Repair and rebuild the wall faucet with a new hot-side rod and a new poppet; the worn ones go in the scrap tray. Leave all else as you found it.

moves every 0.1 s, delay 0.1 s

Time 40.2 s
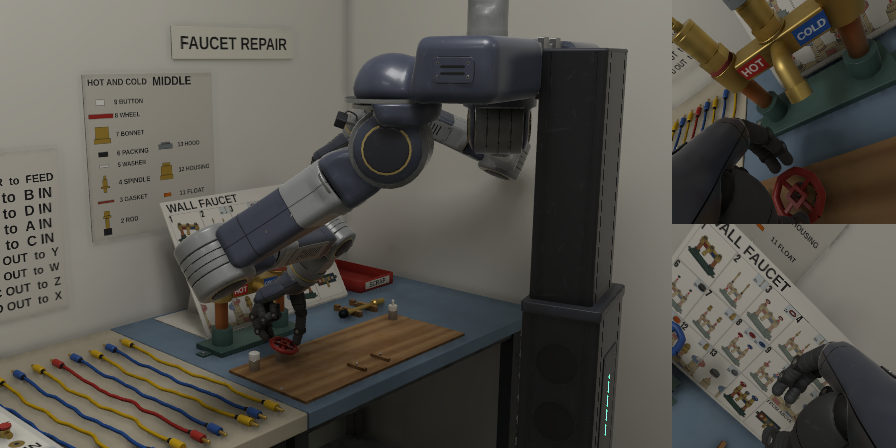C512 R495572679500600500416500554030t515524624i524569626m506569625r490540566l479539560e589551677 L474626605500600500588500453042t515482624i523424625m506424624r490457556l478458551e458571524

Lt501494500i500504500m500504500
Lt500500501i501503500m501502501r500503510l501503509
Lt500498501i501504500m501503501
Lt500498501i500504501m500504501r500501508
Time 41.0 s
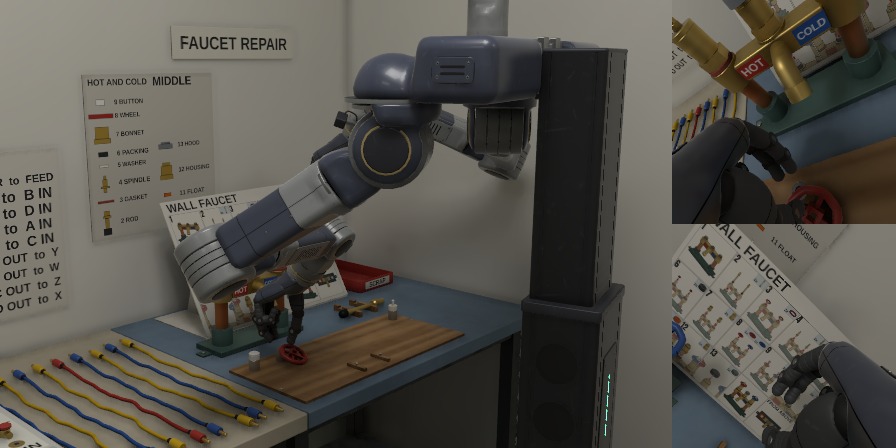C512 R495572678500600500416500554030t515524624i524569626m506569625r490540566l479539560e589551677 L474626605500600500588500453021t515471625i524436626m506434625r490460566l479461559e458571524

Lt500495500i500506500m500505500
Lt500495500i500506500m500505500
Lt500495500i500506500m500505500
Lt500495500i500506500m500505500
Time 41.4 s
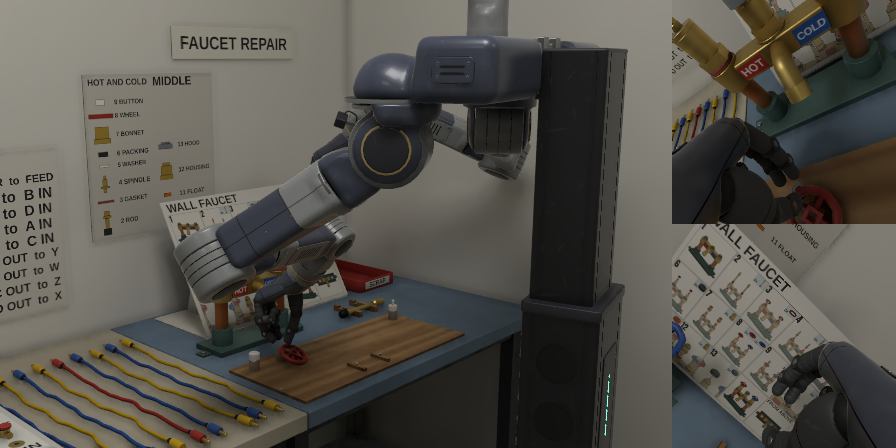C512 R495572678500600500416500554030t515524624i524569626m506569625r490540566l479539560e589551677 L474626605500600500588500453010t515466625i524442626m506440625r490460566l479461559e458571524

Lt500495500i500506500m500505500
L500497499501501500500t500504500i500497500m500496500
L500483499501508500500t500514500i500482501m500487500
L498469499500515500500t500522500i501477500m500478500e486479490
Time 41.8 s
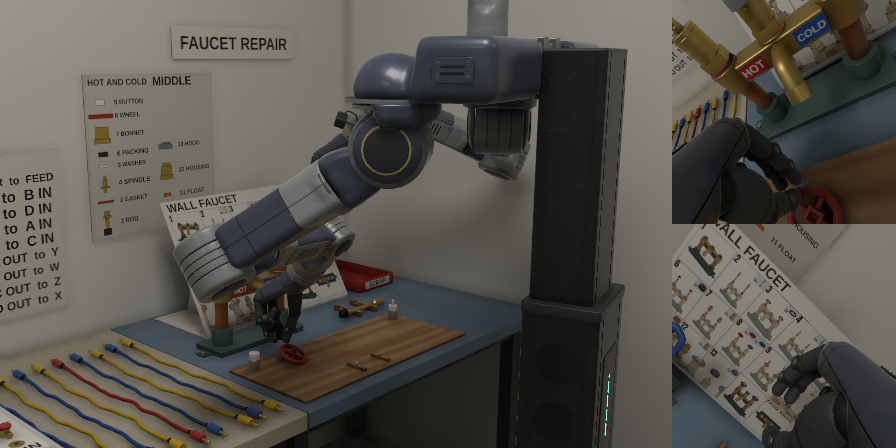C512 R495572678500600500416500554030t515524624i524569626m506569625r490540566l479539560e589551677 L474625605500600500587500451006t515464625i524445626m506441625r490460566l479461559e458571524

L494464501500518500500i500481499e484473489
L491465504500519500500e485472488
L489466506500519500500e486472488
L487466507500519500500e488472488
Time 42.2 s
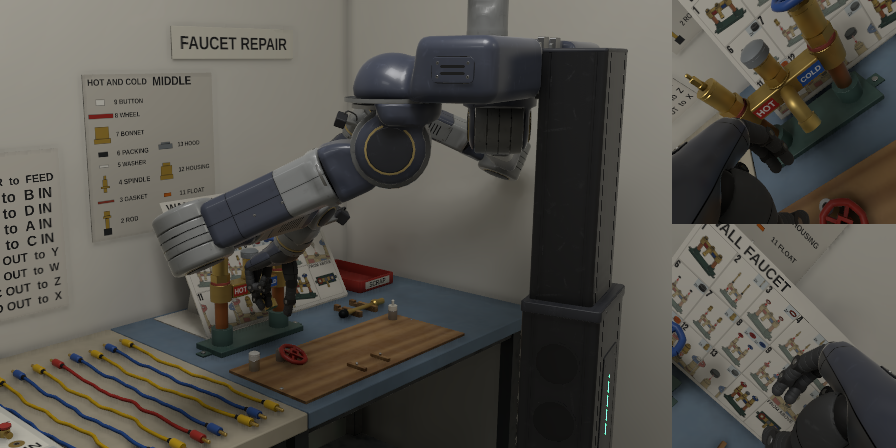C512 R495572678500600500416500554030t515524624i524569626m506569625r490540566l479539560e589551677 L471610606500600500571500430046t515484625i524422625m506422626r490460566l479461559e452560519

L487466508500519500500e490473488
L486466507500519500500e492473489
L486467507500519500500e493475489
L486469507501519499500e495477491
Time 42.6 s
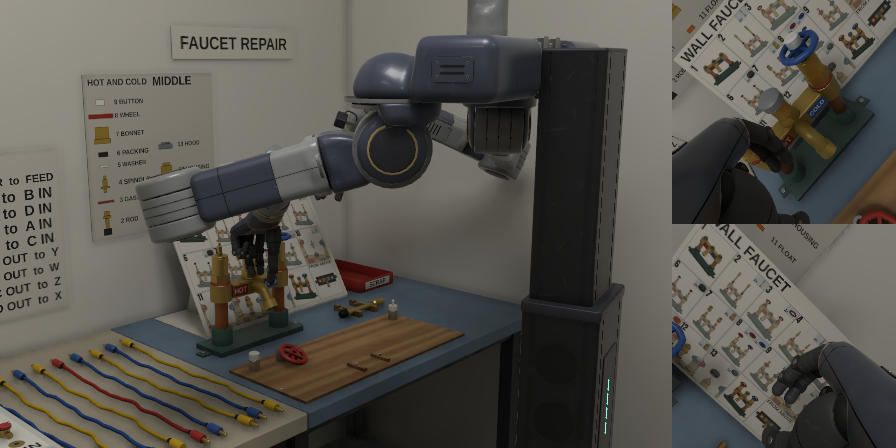C512 R495572678500600500416500554030t515524624i524569626m506569625r490540566l479539560e589551677 L464594610500600499545500411048t515484625i524422625m506422626r490460566l479461559e446545513

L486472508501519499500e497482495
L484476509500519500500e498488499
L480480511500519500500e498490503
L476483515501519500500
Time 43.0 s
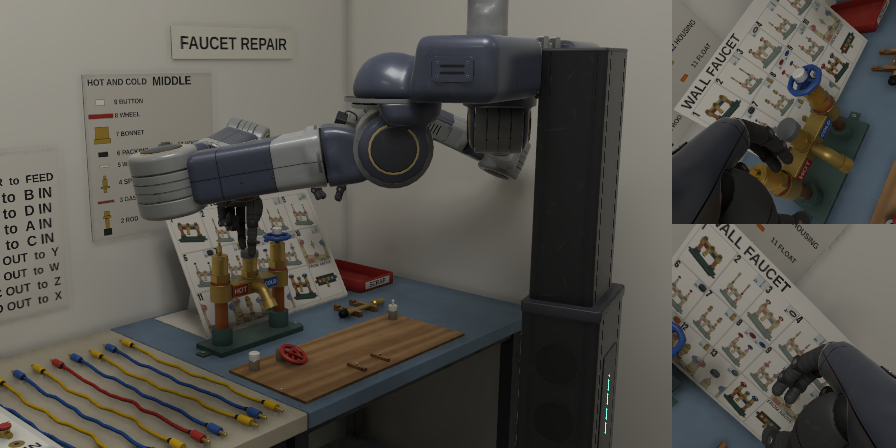C512 R495572678500600500416500554030t515524624i524569626m506569625r490540566l479539560e589551677 L456583615500600500518499402048t515484625i524422625m506422626r490460566l479461559e445539512

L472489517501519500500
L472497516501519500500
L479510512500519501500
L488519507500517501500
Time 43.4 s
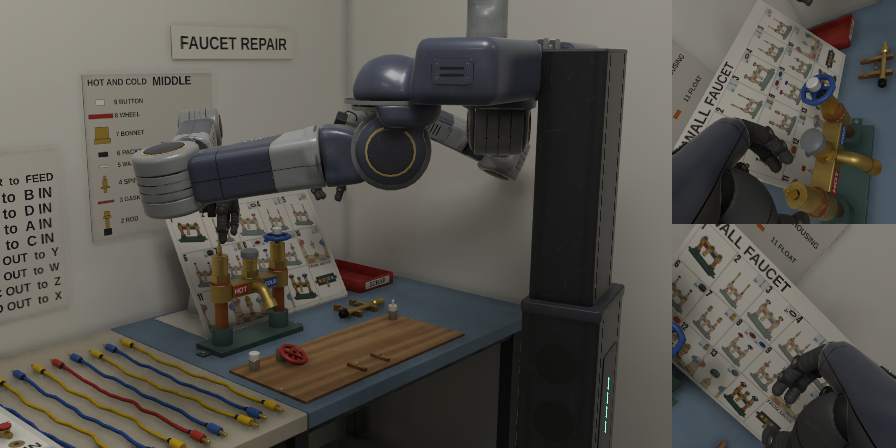C512 R495572678500600500416500554030t515524624i524569626m506569625r490540566l479539560e589551677 L445582622501600500489500401048t515484625i524422625m506422626r490460566l479461559e446541520

L495522502501511501500e503512508
L499522499
L500521498
L501520498500500500500
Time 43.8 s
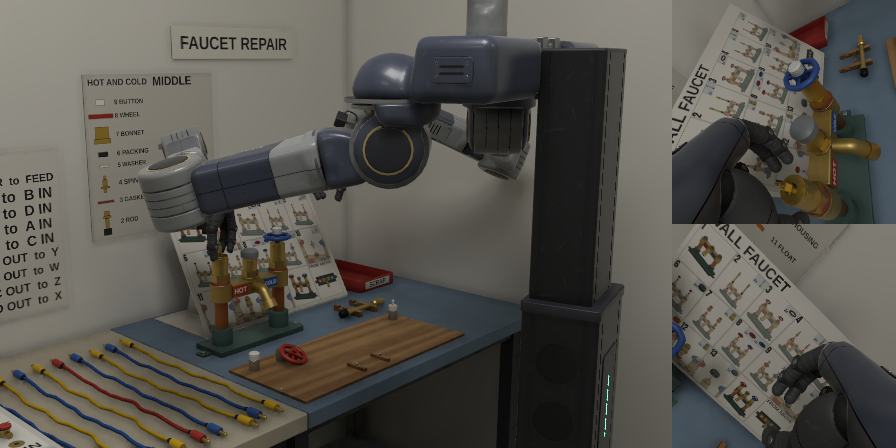C512 R495572678500600500416500554030t515524624i524569626m506569625r490540566l479539560e589551677 L443591623500600501480501402048t515484625i524422625m506422626r490460566l479461559e446545521

L501520499
L500519499
L500514499
L501510498
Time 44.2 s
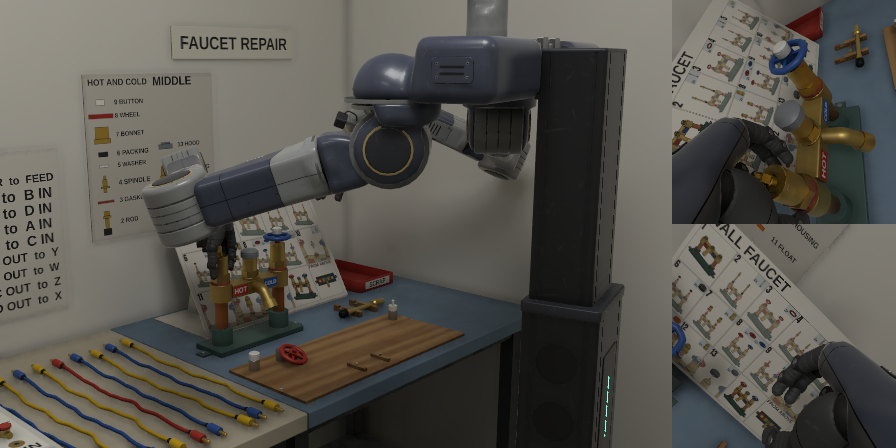C512 R495572678500600500416500554030t515524624i524569626m506569625r490540566l479539560e589551677 L443600623500600500479500402048t515484625i524422625m506422626r490460566l479461559e448550521

hold
hold
L501499499
hold
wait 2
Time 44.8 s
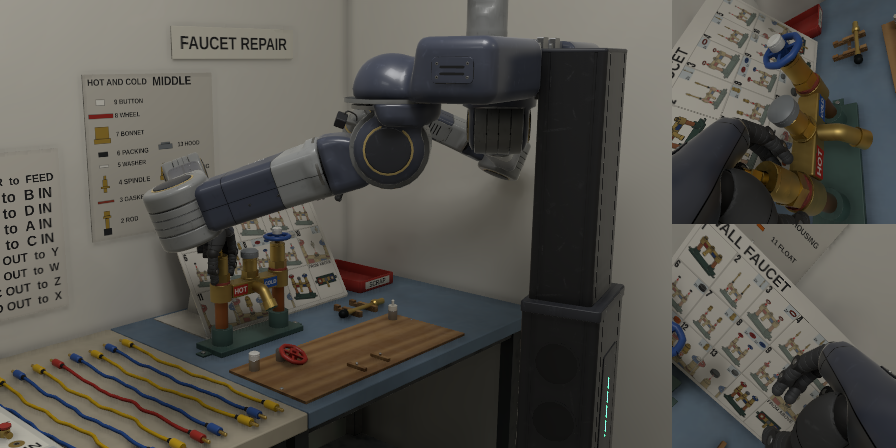C512 R495572678500600500416500554030t515524624i524569626m506569625r490540566l479539560e589551677 L443601623500600500479500402048t515484625i524422625m506422626r490460566l479461559e448552521

L500499498
hold
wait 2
L501499498500499500500t500493500i500505500m500506500
hold
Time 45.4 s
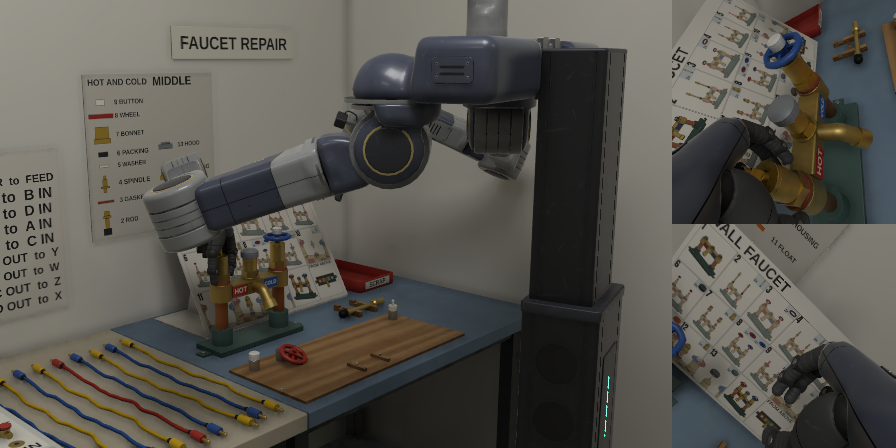C512 R495572678500600500416500554030t515524624i524569626m506569625r490540566l479539560e589551677 L443601623500600500480500402045t515483625i524423625m506423626r490460566l479461559e448552521

L500499499500500500500t500494500i500505500m500506500
L500500499500502500500t500495500i500505500m500506500
L501500499500500500500t500495500i500505500m500506500
Lt499500500i500505500m500503500
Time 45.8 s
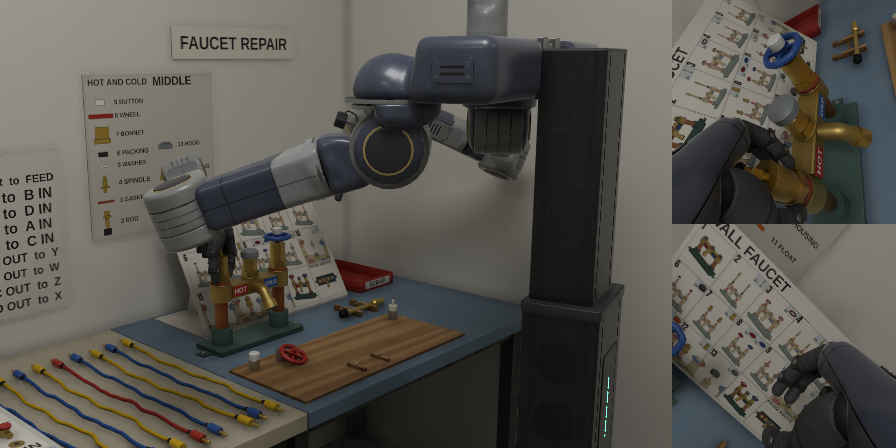C512 R495572678500600500416500554030t515524624i524569626m506569625r490540566l479539560e589551677 L443601623500600500479500402032t515477625i524429625m506430626r490460566l479461559e448552521

Li500505500m500500499
L501499498500501500500t500496499i499500500m500502499
Lt502479495i499507498m500510497r500500499l500499499
L500499499500499500500t504464487i498515495m499518493r500500497l500500498e499496500
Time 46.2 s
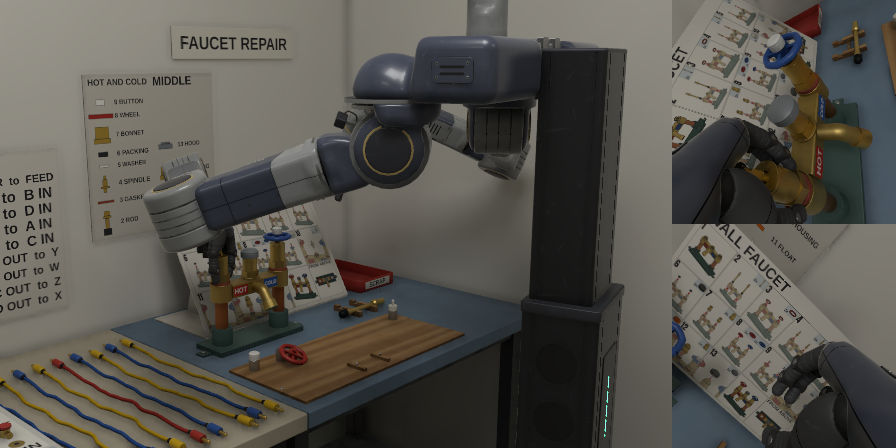C512 R495572678500600500416500554030t515524624i524569626m506569625r490540566l479539560e589551677 L443601623500600500479500402029t515476625i524431625m506431626r490460566l479461559e448552521

L500499499501492500500t505455479i497522492m499523490l501500497
L500499499500485500500m499523490r500500497l501500497
L500499499500482500500t504460482i497519494m499522491r500500497
L499499499500481500500t504468488i498515496m499518493r500500497l500500498
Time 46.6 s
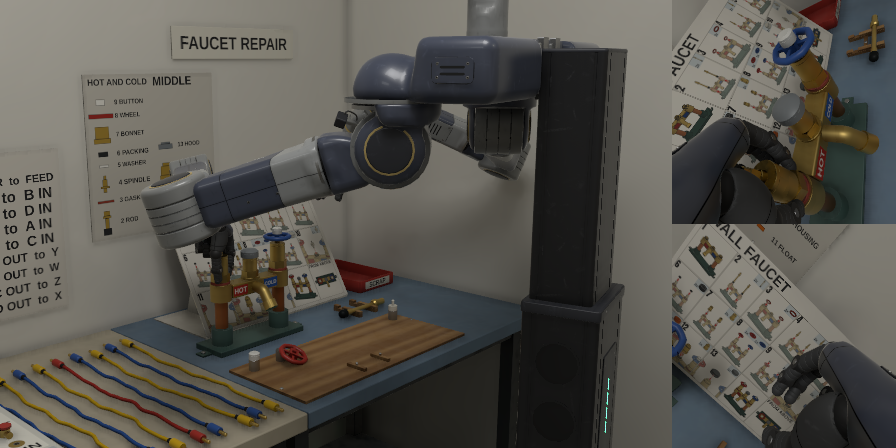C512 R495572678500600500416500554030t515524624i524569626m506569625r490540566l479539560e589551677 L444601623501600500494500400026t515473624i524433625m506431625r490460562l479461556e448551520

L499499499500481500500t504465485i498516495m500519492r500500497l500500498
L499499499500481501500t505461483i497518494m500521491r500500497l500500498e498492500
L499499499500480501500t505457479i497520492m499523489l500499498
L499499499500479500500r500499498l500499498
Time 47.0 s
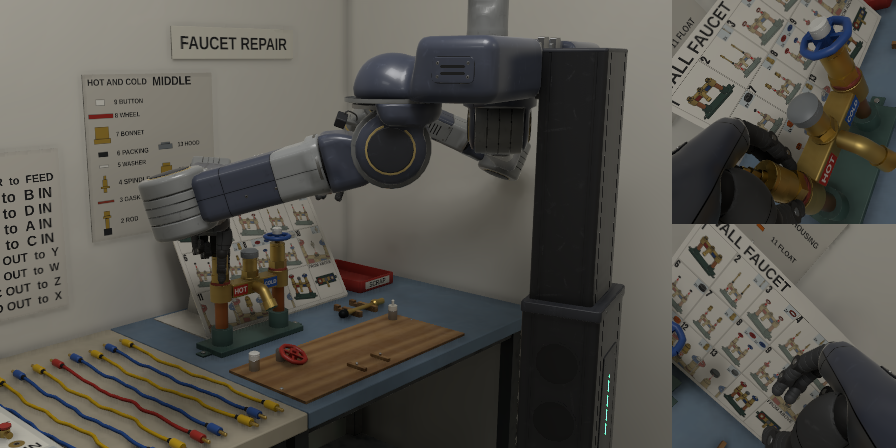C512 R495572678500600500416500554030t515524624i524569626m506569625r490540566l479539560e589551677 L444601623500600500526500403026t515473624i524433625m505432625r491460558l479460553e447548519

L499499498500479500500m500523490
L499499498500481500500i496520493l500499499
L499499499500488500500r499499499l500499499e500499506
Lt504461483i496518494m499521491
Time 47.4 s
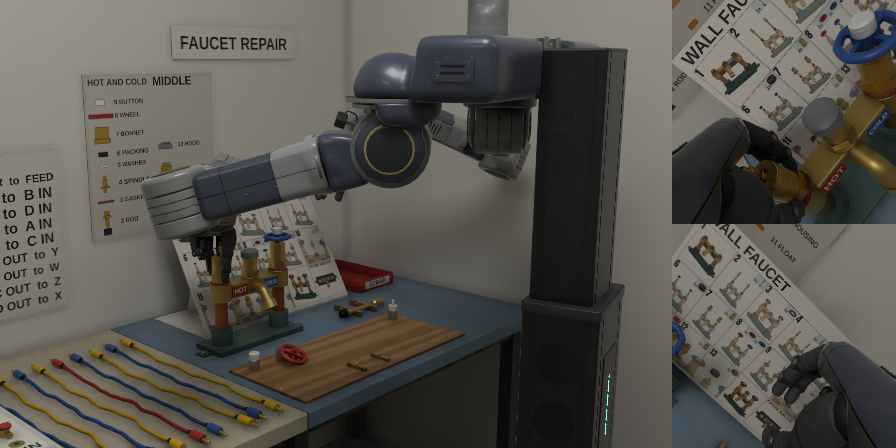C512 R495572679500600500416500554030t515524624i524569626m506569625r490540566l479539560e589551677 L444601623500600500549500413025t515473624i525434625m506432625r491459557l479459552e447548520

L499499498t505458479i496520493m499523490r499499499l500499499
Lr500499499
L499499498500496500500
L499500498500480500500i497521492
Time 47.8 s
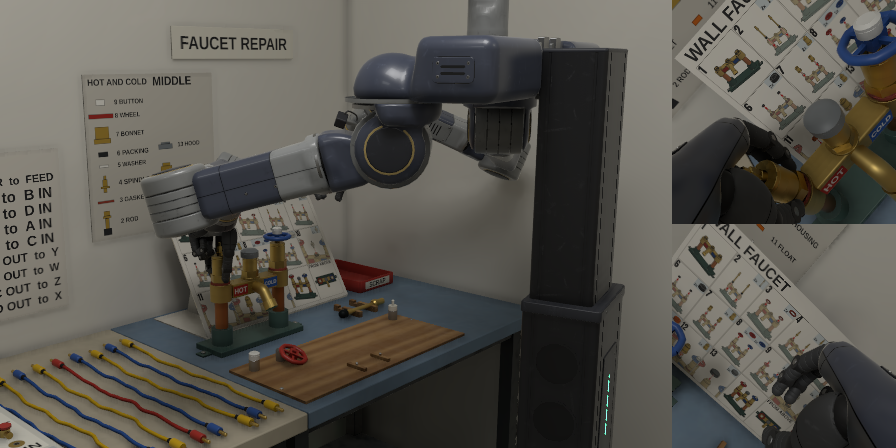C512 R495572678500600500416500554030t515524624i524569626m506569625r490540566l479539560e589551677 L444601623500600501552500415025t515473624i524433625m505432625r490458556l478458551e447548521

L499500498499463500500e504502526
L498499498499454500500
L498499498500452500500t504461482i497520493m500521491r500499500e510503541
L498499497500452500500t502467487i498516495m500517493r500499499
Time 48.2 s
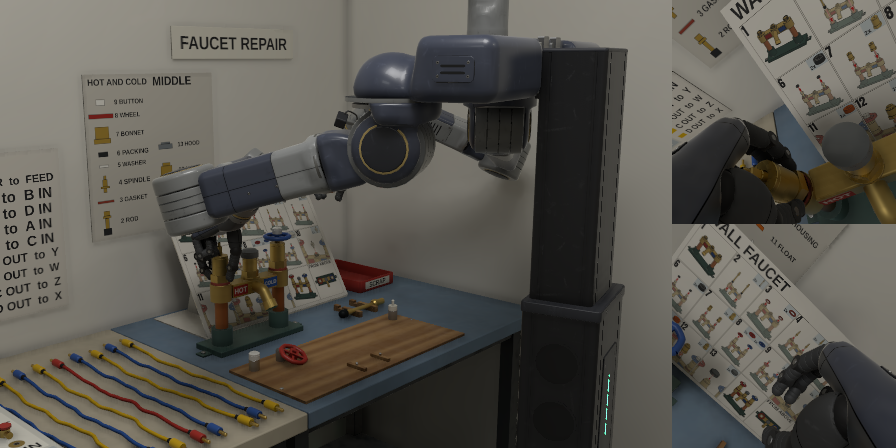C512 R495572679500600500416500554030t515524624i524569626m506569625r490540566l479539560e589551677 L444601623500600501592500461025t515473624i524433625m505432625r490457556l478458551e450550535

L498499497499452500500t503463484i497518494m500519492e517501545
L499499497499451500500t504459481i497519493m500521491
L499499496499451500500t504457479i496520492m500522490
L499499496500452500500e525498540
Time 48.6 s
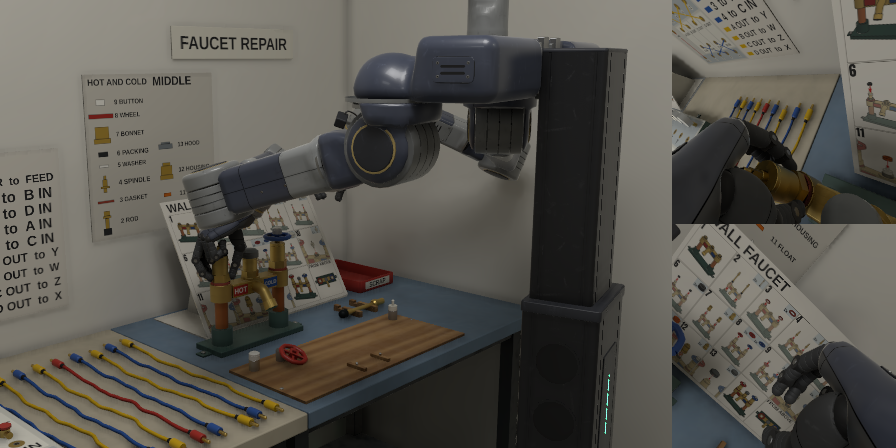C512 R495572679500600500416500554030t515524624i524569626m506569625r490540566l479539560e589551677 L443601623500600501595500531025t515474624i525434625m506432625r490457555l478458550e458551553

L499499496500453499500e526493539
L500499496499455499500t505457479e529492537
L500499495499458499500e529488535
L501499495500470500500e521489524
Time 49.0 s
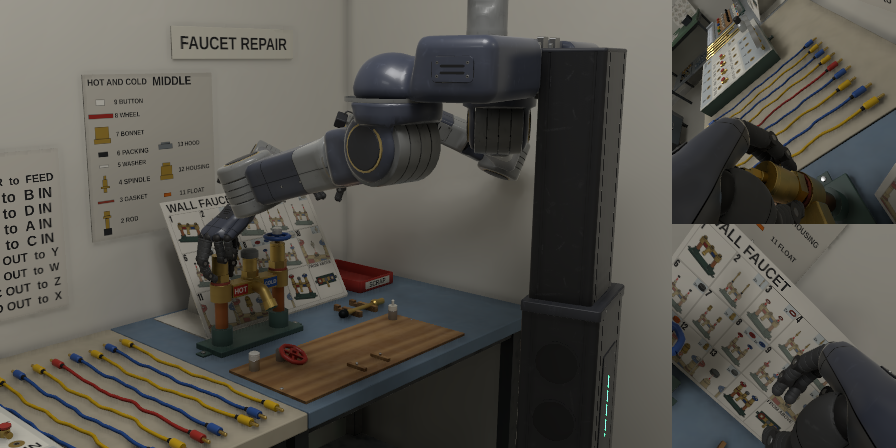C512 R495572679500600500416500554030t515524624i524569626m506569625r490540566l479539560e589551677 L443601624500600500555500583025t514474624i524434625m506432625r490457555l478458550e470547569

L502499495500487500500e511496511
hold
hold
L501499495500499499500t505460483i497517494m499520492
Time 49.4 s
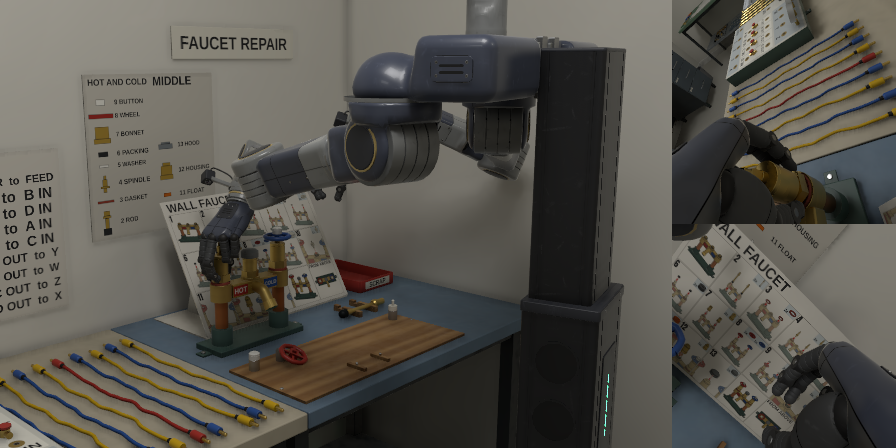C512 R495572679500600500416500554030t515524624i524569626m506569625r490540566l479539560e589551677 L443601623499600501545500589025t514474624i524434625m506432625r490457555l478458550e472547571

Lt502481495i499508498m500509497
Lt500501500i500499500m500499500
L501497496500501499500t500501500i500498500m500498500
L502488497t500501499i499497500m500497500
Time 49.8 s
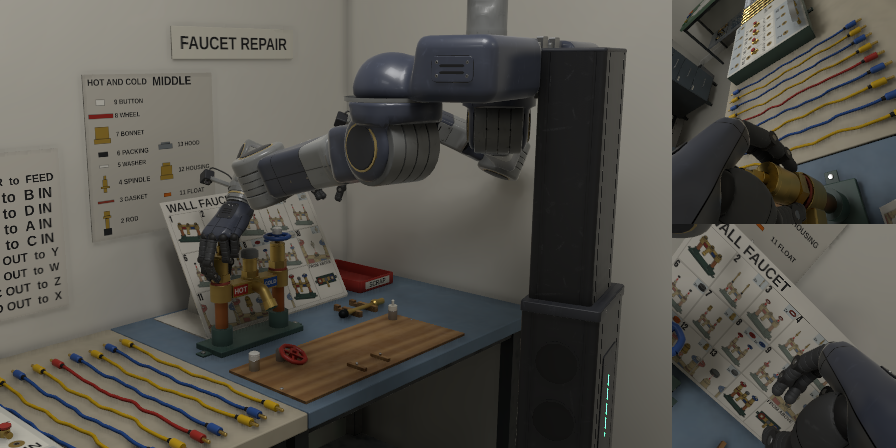C512 R495572679500600500416500554030t515524624i524569626m506569625r490540566l479539560e589551677 L443601623500600501544500590030t515477625i525434625m506432625r490457555l478458550e472546571

L502479498500504500500t500501499i500496500m500496500e491479498
L501484498500519500500t499504499i500494500m500495500r500501502l500501501e480482487
L500494498500535499500t500504500i500497500m500498500r500502506l501502505e474494476
L501500498500545499500t500501500m500499500r500502504l500502504e471499467
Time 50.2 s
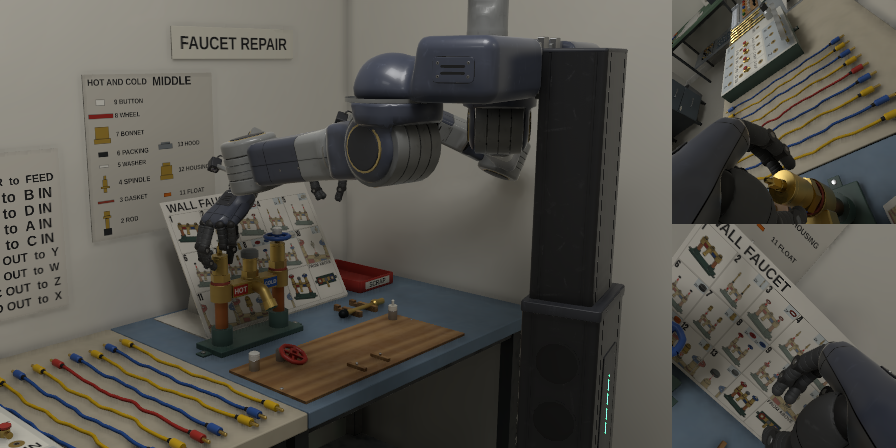C512 R495572678500600500416500554030t515524624i524569626m506569625r490540566l479539560e589551677 L443595623499600500561500579038t514480624i524428625m506427625r490458556l478459551e467541568

L500500498500551500500i500500501r500501507l501501506
L501500498500554500500
L502500499500555499500r500501504l501501504e474495454
L502500499500555500500t500499500r500500502l500500502
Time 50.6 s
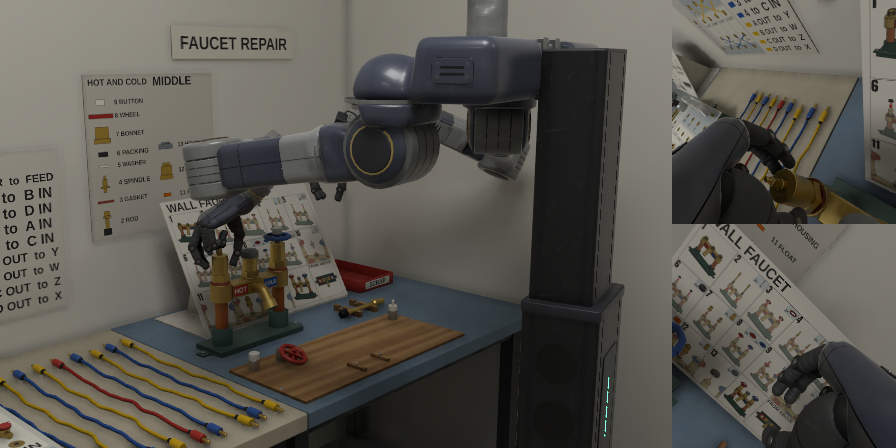C512 R495572678500600500416500554030t515524624i524569626m506569625r490540566l479539560e589551677 L443595623500600500600500504038t515480624i524427626m506427625r490460565l479461558e452540547

L501499498501555500500l500500501e481494450
L501499498501554499500
L500498499501553499500e490497454
L500499499501550500500e494493466
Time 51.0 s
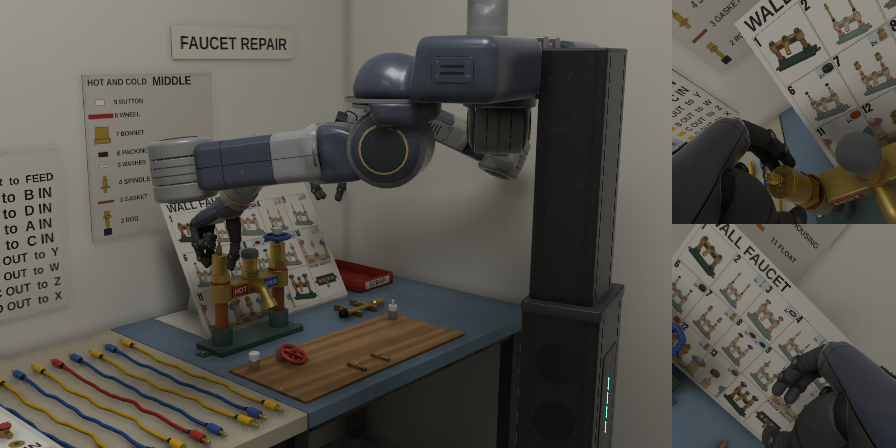C512 R495572678500600500416500554030t515524624i524569626m506569625r490540566l479539560e589551677 L444595622500600499578499437037t515480624i524427626m506427625r490459566l479461559e447538531

L500498499501543500500
L500498500501538499500
L499498501501536499500
L499499500501536500500e502513499
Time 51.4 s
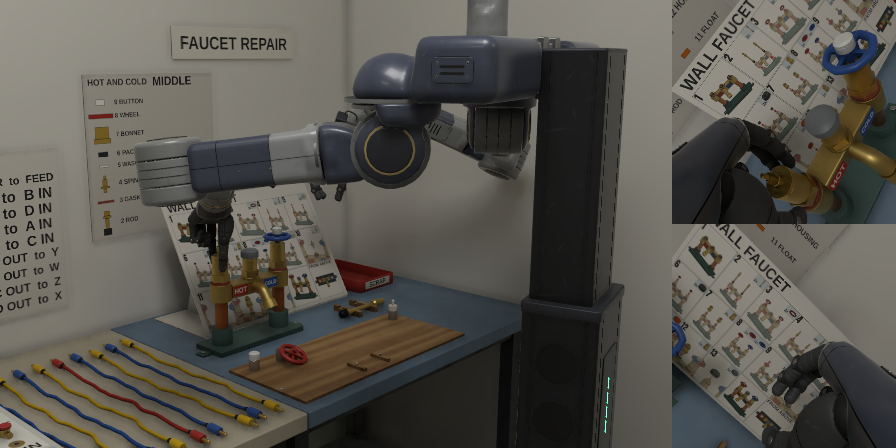C512 R495572678500600500416500554030t515524624i524569626m506569625r490540566l479539560e589551677 L443595622500600499518499402037t515480624i524427626m506427625r490459566l479461559e445539519

L500499499501536500500
L500499499501537500500
L500499499500541500500
L501500499500545500500
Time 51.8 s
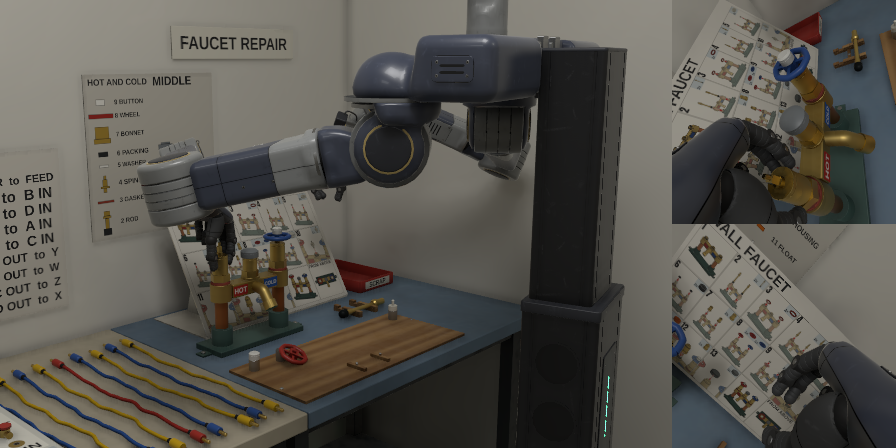C512 R495572678500600500416500554030t515524624i524569626m506569625r490540566l479539560e589551676 L443595622500600500462500407037t515480624i524427626m506427625r490459566l479461559e447545524

L501500499500547500500
L501500499500548501500
L501499500501536501500
L501498499501516500500
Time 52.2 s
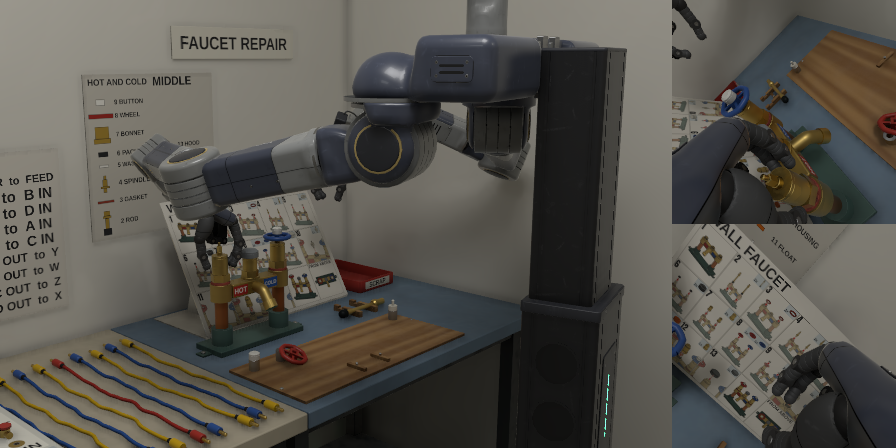C512 R495572679500600500416500554030t515524624i524569626m506569625r490540566l479539560e589551676 L443595623501600501414501449037t515480624i524427626m506427625r490459566l479461559e451544543

hold
hold
L500500498
hold
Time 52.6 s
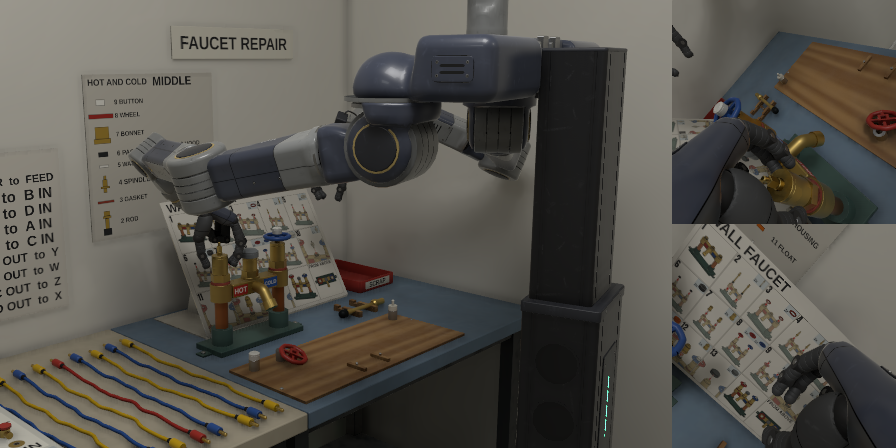C512 R495572678500600500416500554030t515524624i524569626m506569625r490540566l479539560e589551676 L443595622501600501413501451037t515480624i524427626m506427625r490459566l479461559e452543544

hold
L501500499
hold
hold
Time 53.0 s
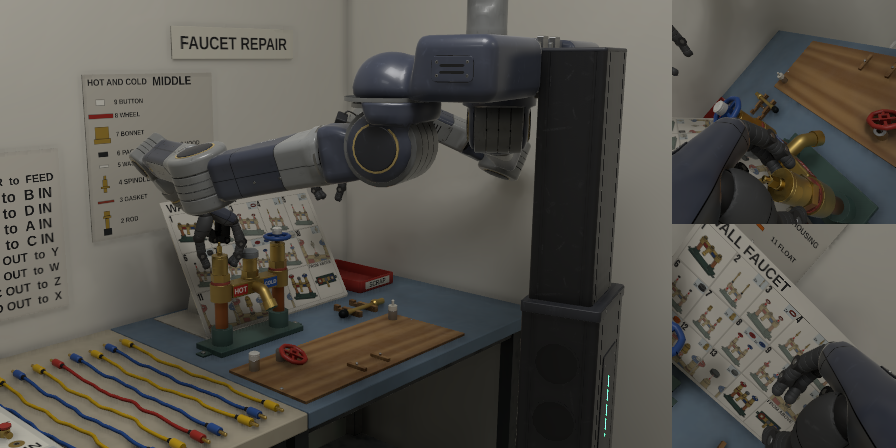C512 R495572678500600500416500554030t515524624i524569626m506569625r490540566l479539560e589551676 L443595623500600501413501451037t515480624i524427626m506427625r490459566l479461559e452543545

Li499502500m500501500
Lt500496501i499507500m500505500
hold
Lt500495500i500507500m500505500
L501499498500501500500t500494500i500502500m500505500
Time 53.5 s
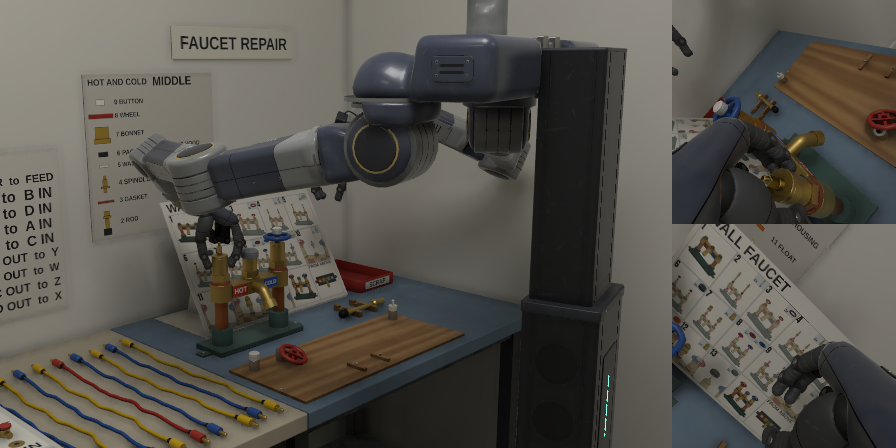C512 R495572678500600500416500554030t515524624i524569626m506569625r490540566l479539560e589551676 L443595623500600501413501451029t515476625i523433626m506431625r490459566l479461559e452543544

L500500498t500494499i500501499m500505500
L500500498500497500500t500495499i500505499m500502499
L500500498500480501500t501488496i499510497m500506497r500500498l500500499e491504475
L500500498500461501500t502483495i499512497m499508496r500500497l500500497
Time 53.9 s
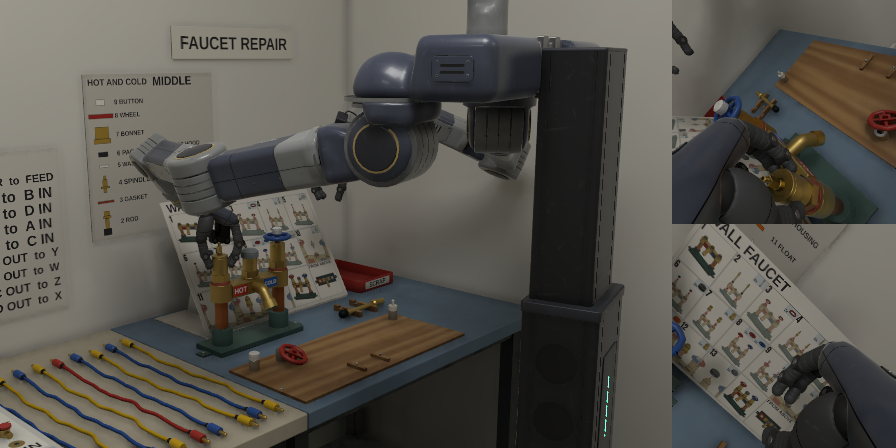C512 R495572679500600500416500554030t515524624i524569626m506569625r490540566l479539560e589551676 L443595623500600500415500447026t515474625i524434626m507433626r490459566l479461559e452543544

L500499498500454500500t502481495m499508497l501500497
L500499498501453499500t503480494i498512497m499509497r500500497e492501458
L500499498501455500500t504478493i497513496m500511496r500500497l501499498
L500499498501458500500l500500498
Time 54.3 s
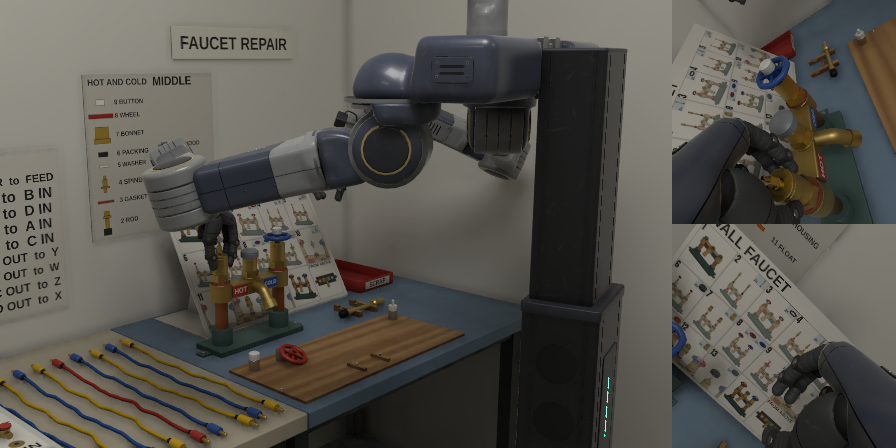C512 R495572678500600500416500554030t515524624i524569626m506569625r490540566l479539560e589551677 L443595623500600500467500406023t514473624i525435626m506433625r490459562l479461556e447546525

L500499498500461500500i497514496r500500497l500500498
L500499498500463500500l500500498
L500499498500463500500r500499497l500499498
L500499498500463500500
